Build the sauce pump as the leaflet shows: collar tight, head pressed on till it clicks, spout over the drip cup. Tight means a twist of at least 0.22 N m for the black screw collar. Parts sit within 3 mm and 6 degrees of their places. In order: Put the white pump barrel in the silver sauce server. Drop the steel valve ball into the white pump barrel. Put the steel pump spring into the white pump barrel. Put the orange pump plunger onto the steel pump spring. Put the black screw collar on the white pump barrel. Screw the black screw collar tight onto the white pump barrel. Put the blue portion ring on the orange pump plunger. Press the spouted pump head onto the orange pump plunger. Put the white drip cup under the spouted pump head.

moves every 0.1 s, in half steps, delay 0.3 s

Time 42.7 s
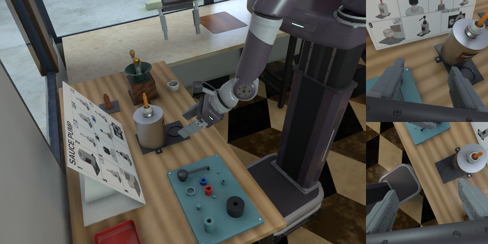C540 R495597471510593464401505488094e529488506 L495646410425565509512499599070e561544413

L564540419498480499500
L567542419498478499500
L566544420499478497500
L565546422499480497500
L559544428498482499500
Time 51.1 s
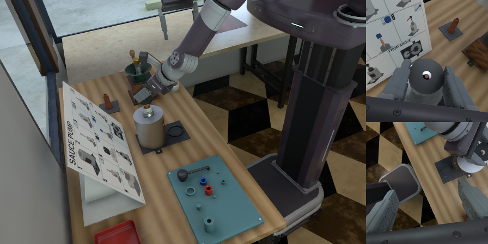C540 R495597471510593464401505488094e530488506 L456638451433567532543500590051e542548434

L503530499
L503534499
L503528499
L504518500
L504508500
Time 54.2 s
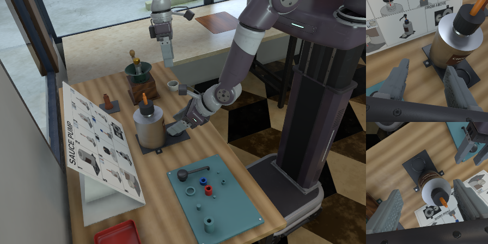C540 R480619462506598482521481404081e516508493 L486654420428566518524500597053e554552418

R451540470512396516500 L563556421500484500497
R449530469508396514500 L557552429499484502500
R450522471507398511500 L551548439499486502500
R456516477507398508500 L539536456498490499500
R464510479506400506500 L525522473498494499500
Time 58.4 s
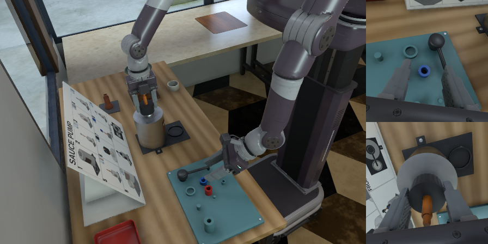C540 R458652450500600500599500517051e504550479 L507674393425566504505500600050e566570402

R502498501497602501500
R502498501500602500500
R502498501500602500500
R502498501498602499500
R502498501497600501500
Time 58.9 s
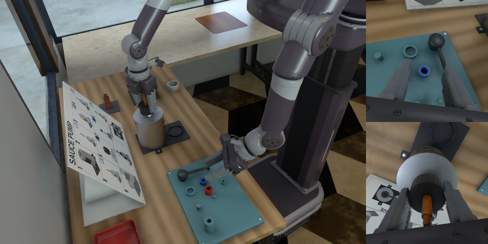C540 R458652450500600500572500430051e504550479 L507674393425566504505500600050e566570402

R502498501499602502500
R502498501500602500500
R502498501498602499500
R502498501497602501500
R502498501499604502500
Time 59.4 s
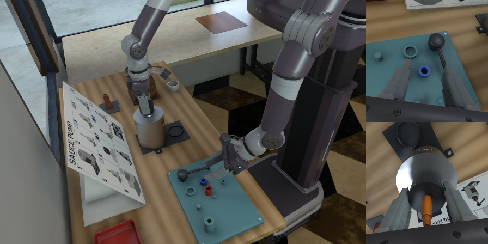C540 R458652450500600501485501401051e504550479 L507674393425566504505500600050e566570402

R502498501499602502500
R502498501497602501500
R502498501497600501500
R502498501499600502500
R502498501499602502500
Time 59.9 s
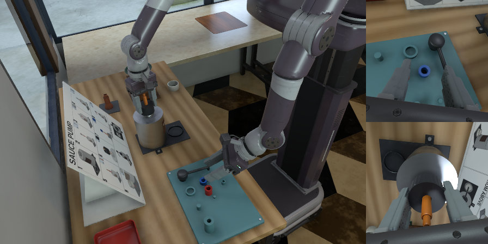C540 R458652450501600500411501455051e504550479 L507674393425566504505500600050e566570402

R502498501499600502500
R502498501499580502500
R502498501499558502500
R502498501499532502500
hold
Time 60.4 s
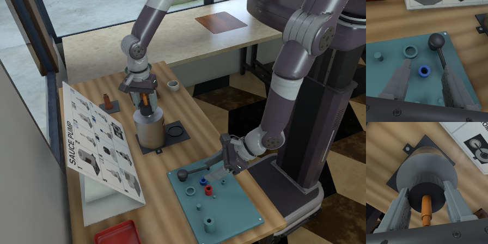C540 R459652450501600500409501540051e504550479 L507674393425566504505500600050e566570402

hold
R502498501502500501511
hold
hold
hold
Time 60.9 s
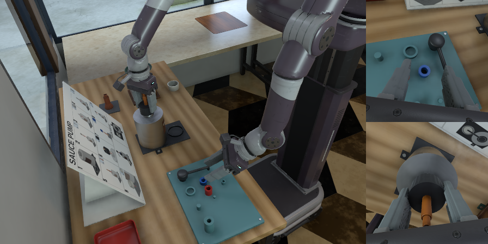C540 R458652450501600500415501553060e504550479 L507674393425566504505500600050e566570402

R502498501500496500500
R501498503500476500500
R501498503500452500500
R503498502500424500500
R503498502500400500500
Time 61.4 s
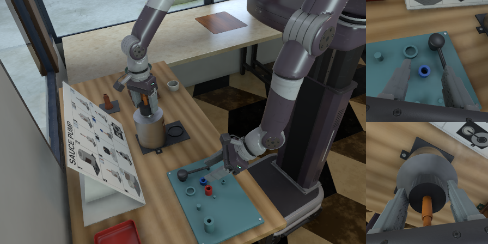C540 R458652450500600500412500547062e504551479 L507674393425566504505500600050e566570402

R502498501500392500500
R502498501500390500500
R502498501500390500500
R502498504500388500500
R502498504500388500500
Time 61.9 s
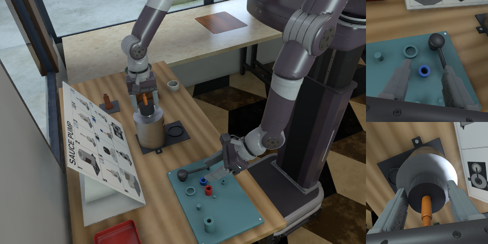C540 R458652450500600500408500462062e504551479 L507674393425566504505500600050e566570402

R502498501500388500500
R502498501500390500500
R502498501502390501500
R503498502502390501500
R503498502500390500500
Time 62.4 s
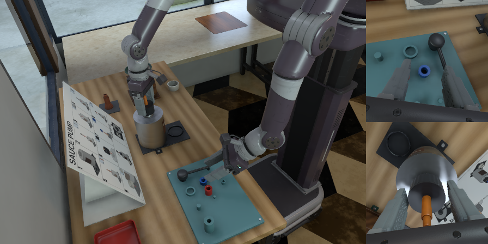C540 R458652450500600500487500401062e504550479 L507674393425566504505500600050e566570402

R501498503501388498500
R501498503502388501500
R502498501502388501500
R502496501500390500500
R503498502500388500500
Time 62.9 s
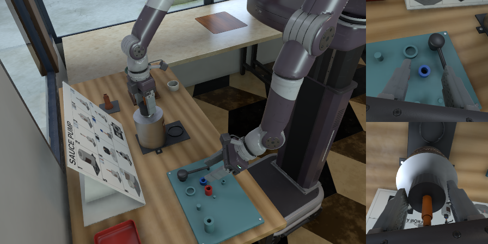C540 R458652450500600500579500438062e504550479 L507674393425566504505500600050e566570402

R503498502500388500500
R502498501502390501500
R501498503502390501500
R502498501500390500500
R503498502500388500500
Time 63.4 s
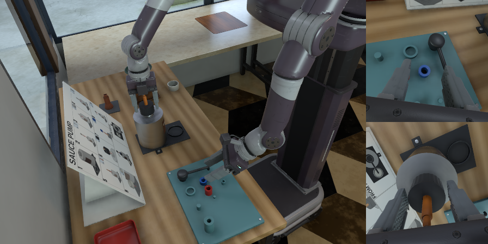C540 R458652450500600500593500536062e504550479 L507674393425566504505500600050e566570402

R502498504500390500500
R501498503500390500500
R502498501500410500500
R502498501500436500500
R502496501500466500500
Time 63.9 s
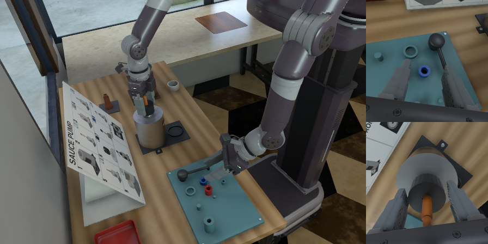C540 R458652450501600500517500599062e504551479 L507674393425566504505500600050e566570402

hold
hold
R503498502499500502485
hold
hold
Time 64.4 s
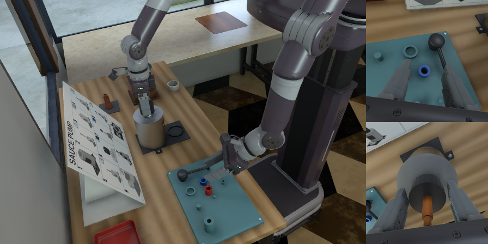C540 R458652450501600500487500599062e504551479 L507674393425566504505500600050e566570402

hold
R502500501500504500500
R502500501500524500500
R502500501500548500500
R502500501500578500500
R502500501500600500500
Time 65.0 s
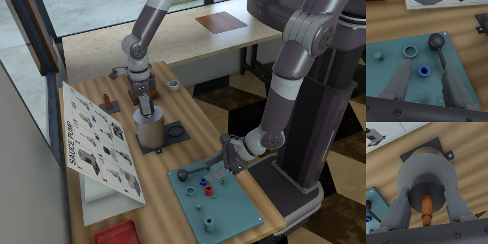C540 R459652450500600500490500599051e504550479 L507674393425566504505500600050e566570402

R502500501500610500500
R502500501498610499500
R502500501498612499500
R502500501500612500500
R502500501499610502500
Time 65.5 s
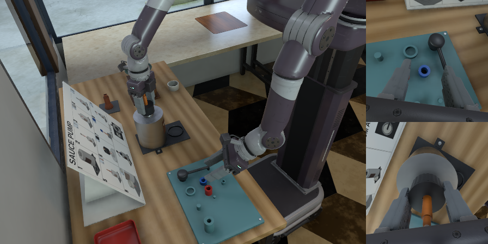C540 R458652450500600500566500575051e504551479 L507674393425566504505500600050e566570402

R502500501499612502500
R502500501498612499500
R502500501497612501500
R502500501499612502500
R502500501500612500500
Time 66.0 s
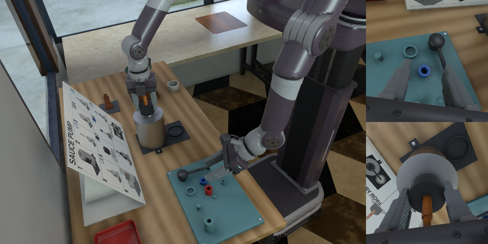C540 R458652450500600500598500482051e504551479 L507674393425566504505500600050e566570402

R502500501500612500500
R502500501500612500500
R502500501497610501500
R502500501497612501500
R502500501500612500500
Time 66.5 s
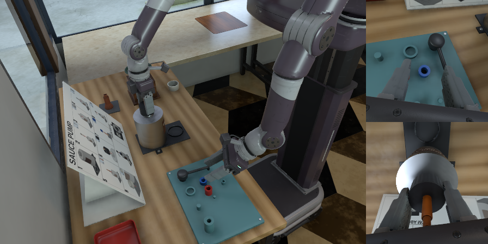C540 R458653450500600500534500406051e504551479 L507674393425566504505500600050e566570402

R502500501498612499500
R502500501497610501500
R502500501499612502500
R502500501499612502500
R502500501499610502500
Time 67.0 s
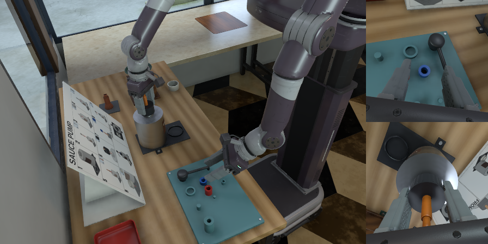C540 R458653450501600500436501423051e504551479 L507674393425566504505500600050e566570402

R502500501499612502500
R502498501499610502500
R502498501499588502500
R502498501499564502500
R502498501499534502500
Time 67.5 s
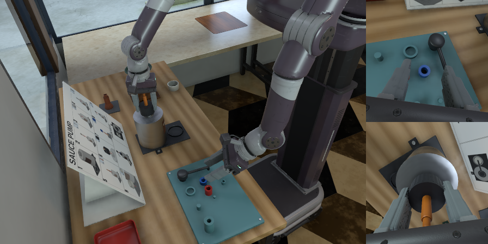C540 R459653450501600500401501516051e504551479 L507674393425566504505500600050e566570402

R502498501499512502500
hold
hold
R502498501500500500511
hold
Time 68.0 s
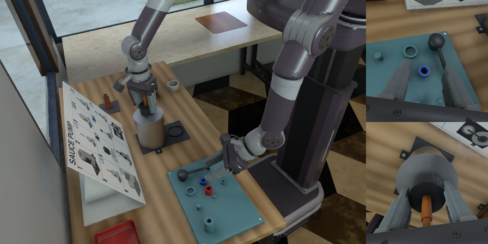C540 R459653450501600500415501553051e504551479 L507674393425566504505500600050e566570402

hold
hold
R502498501499486502500
R502498501499464502500
R502498501500438500500
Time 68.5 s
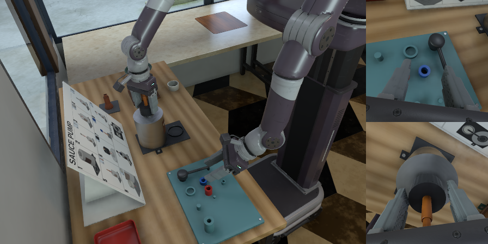C540 R458653450501600500415501553062e504551479 L507674393425566504505500600050e566570402

R502498504500412500500
R502498504502394501500
R502498501502390501500
R502498501500388500500
R502498501500388500500
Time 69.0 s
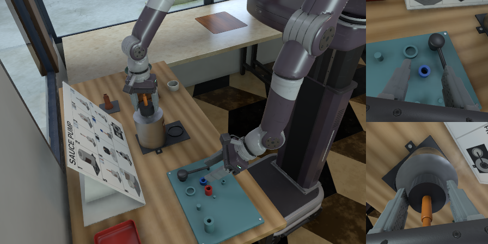C540 R458653450500600500400500492062e504551479 L507674393425566504505500600050e566570402

R501498503500388500500
R503498502501388498500
R503498502502388501500
R502498501500388500500
R502498501500390500500
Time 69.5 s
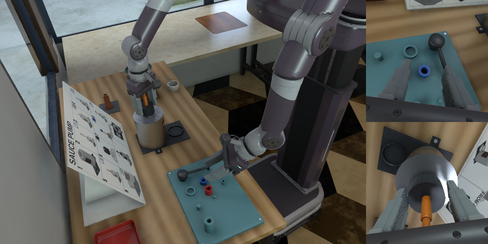C540 R458653450500600500457500410062e504551479 L507674393425566504505500600050e566570402

R501498503500390500500
R502498504502388501500
R503498502502390501500
R502498501500388500500
R502498501500388500500
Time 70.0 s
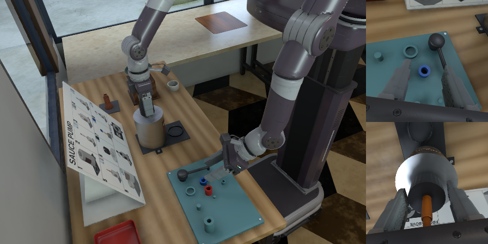C540 R458653450500600500556500417062e504551479 L507674393425566504505500600050e566570402

R502498501502388501500
R502498501502390501500
R503498502500390500500
R502498504500388500500
R501498503500388500500
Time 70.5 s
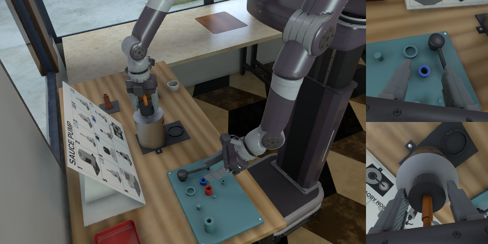C540 R458653450500600500600500506062e504551479 L507674393425566504505500600050e566570402

R502498501502388501500
R502498501502388501500
R502496501500390500500
R502496501500402500500
R502498504500422500500
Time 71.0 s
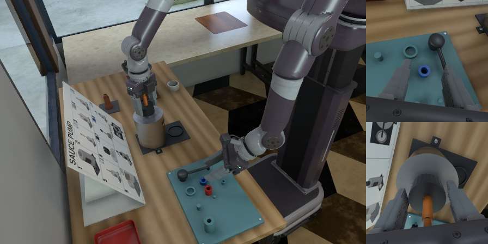C540 R458653450500600500545500589062e504551479 L507674393425566504505500600050e566570402

R502498504500450500500
R502498501
R502498501
R502498501500500500500
R502498501500500500486
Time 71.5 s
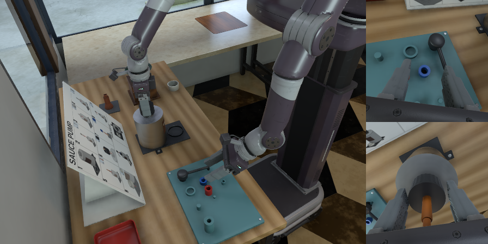C540 R458653450500600500487500599062e504551479 L507674393425566504505500600050e566570402

hold
hold
hold
R502498501499512502500
R502498501499534502496
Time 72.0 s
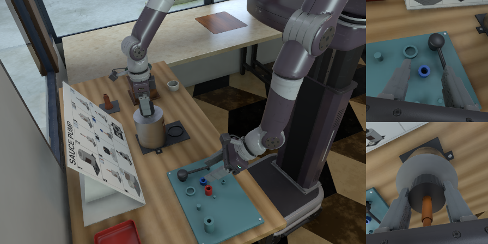C540 R458653450501600500487500599051e504551479 L507674393425566504505500600050e566570402

R502498501498564499500
R502498501498590499500
R502498501499606502500
R502498501499610502500
R502498501497610501500
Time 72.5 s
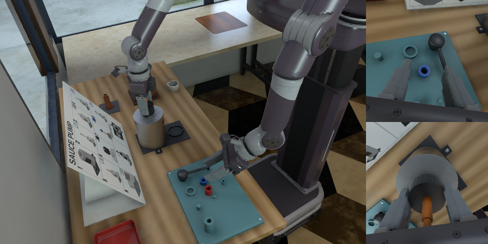C540 R458653450501600500531500595051e504551479 L507674393425566504505500600050e566570402

R502498501497612501500
R502498501497612501500
R502498501499612502500
R502498501499610502500
R502498501499610502500
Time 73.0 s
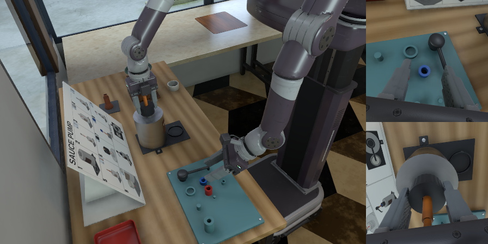C540 R458653450501600500598499522051e504551479 L507674393425566504505500600050e566570402

R502498501499612502500
R502498501499612502500
R502498501499612502500
R502498501499612502500
R502498501500612500500
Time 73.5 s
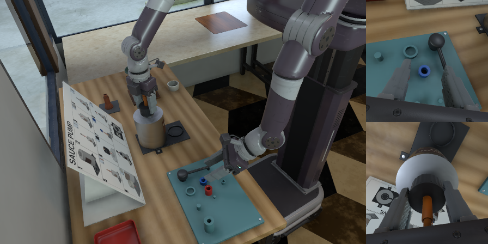C540 R459653450501600500569500428051e504551479 L507674393425566504505500600050e566570402

R502498501500612500500
R502498501499612502500
R502498501499612502500
R502498501499612502500
R502498501497610501500
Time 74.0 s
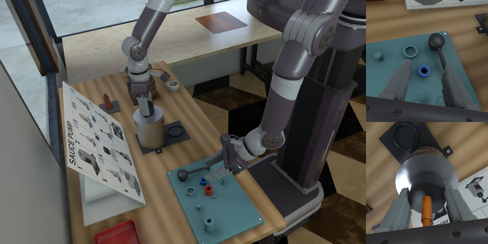C540 R459653450500600500472500404051e504551479 L507674393425566504505500600050e566570402

R502498501497610501500
R502498501499612502500
R502498501499612502500
R502498501499612502500
R502498501499600502500
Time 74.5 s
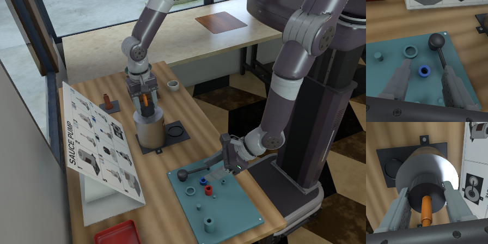C540 R459653450501600500403501475051e504552479 L507674393425566504505500600050e566570402

R502498501499578502500
R502498501499550502500
hold
hold
hold
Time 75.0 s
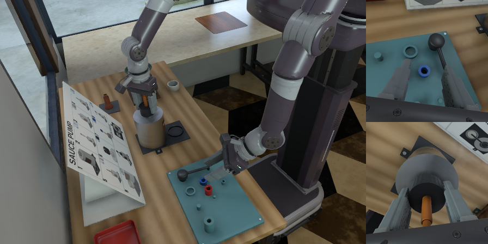C540 R458654450501600500414501551051e504552479 L507674393425566504505500600050e566570402

R502498501499500502511
hold
hold
hold
R501498503500488500500
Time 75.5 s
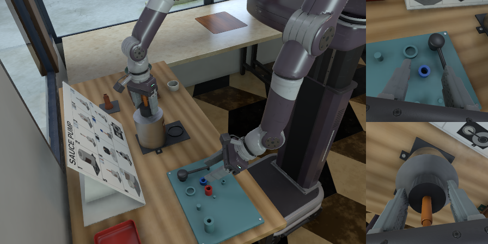C540 R458654450500600500415500553062e504552479 L507674393425566504505500600050e566570402

R501498503500466500500
R503498502500440500500
R503498502500414500500
R502498501502398501500
R502498501502392501500
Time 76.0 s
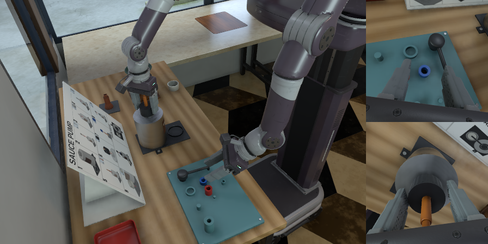C540 R458654450500600500405500531062e504552479 L507674393425566504505500600050e566570402

R502498501500392500500
R502498504500392500500
R502498504500392500500
R502498501500392500500
R502496501500392500500
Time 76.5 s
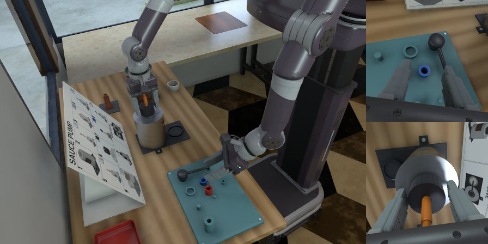C540 R458654450500600500421500438062e504552479 L507674393425566504505500600050e566570402

R502496501502392501500
R502498501502392501500
R502498501501392498500
R502498504501392498500
R502498504500392500500
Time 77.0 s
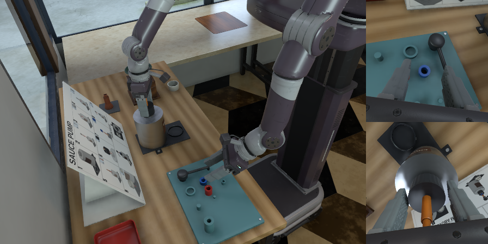C540 R458654449500600500510500400062e504551479 L507674393425566504505500600050e566570402

R503498502500392500500
R502498501502394501500
R502498501502392501500
R502498501500392500500
R503498502500392500500
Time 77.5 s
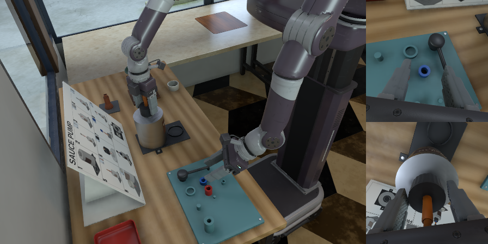C540 R458654450500600500589500455062e504552479 L507674393425566504505500600050e566570402

R502498504500392500500
R501498503500406500500
R502498501500426500500
R502498501500454500500
R503498502499478502500
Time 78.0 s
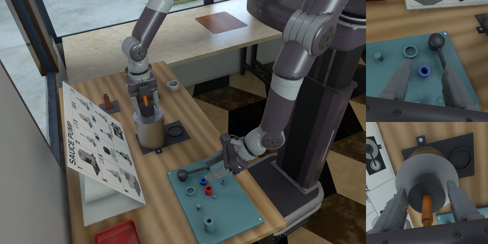C540 R458654450501600500587499549062e504552479 L507674393425566504505500600050e566570402

hold
hold
hold
R502498501500502500483
hold
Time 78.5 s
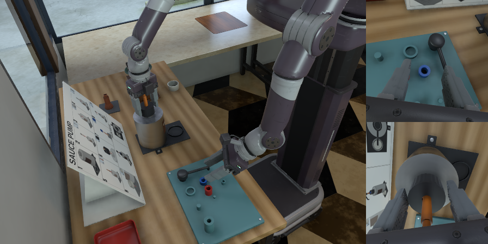C540 R459654450500600500575500566062e504551479 L507674393425566504505500600050e566570402

hold
hold
R502498501500512500493
R502498501500532500500
R502498501500558500500
R502498501500584500500
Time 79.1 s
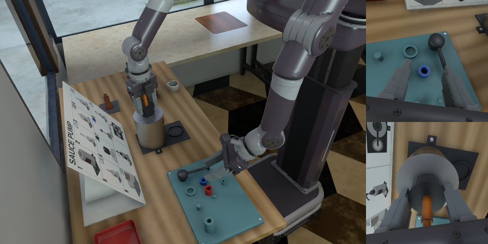C540 R459654450500600500576500565051e504551479 L507674393425566504505500600050e566570402

R502498501500598500500
R502498501500602500500
R502498501498602499500
R502498501498604499500
R502498501498604499500
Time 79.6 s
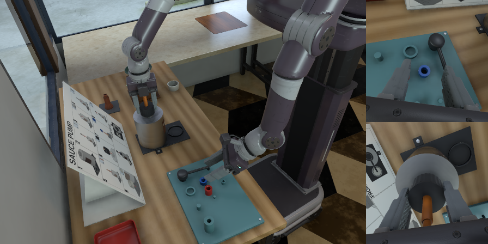C540 R458654450500600500600500502051e504552479 L507674393425566504505500600050e566570402

R502498501498604499500
R502498501497604501500
R502498501497606501500
R502498501497604501500
R502498501497602501500
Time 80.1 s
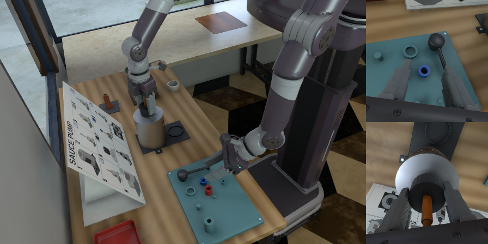C540 R458654450500600501559500419051e504552479 L507674393425566504505500600050e566570402

R502498501497604501500
R502498501497606501500
R502498501497602501500
R502498501497602501500
R502498501497604501500
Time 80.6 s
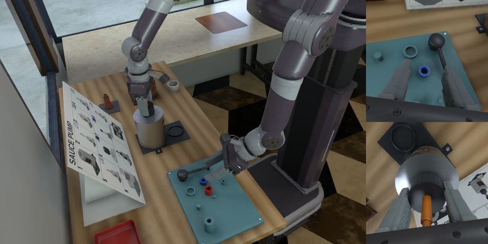C540 R458654450500600501466501406051e504552479 L507674393425566504505500600050e566570402

R502498501499604502500
R502498501499594502500
R502498501498572503500
R502498501498548503500
R502498501499528502500
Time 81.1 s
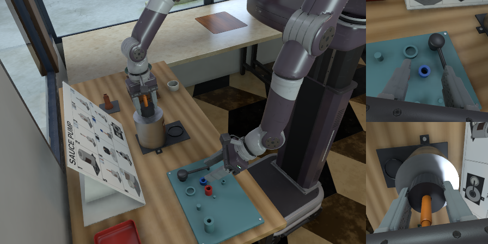C540 R458654450501600501404501473051e504553479 L507674393425566504505500600050e566570402

R502498501499516502500
R502498501499514502500
R502498501501514503500
R502498501501514503500
R502498501501512503500
